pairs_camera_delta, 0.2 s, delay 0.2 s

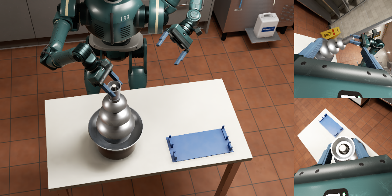R -129 -39 1642, 60 66 45, -39 73 -56, 56. L 92 -191 1704, -54 78 -30, -65 -62 -44, 110. Base. Camera 2470, 4 -60 -80

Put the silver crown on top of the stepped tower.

R: position x=+0 y=+2 z=+3 grip=-10 | L: position x=+0 y=+0 z=+0 | base forward=+0 left=+0 turn_left=+0.0
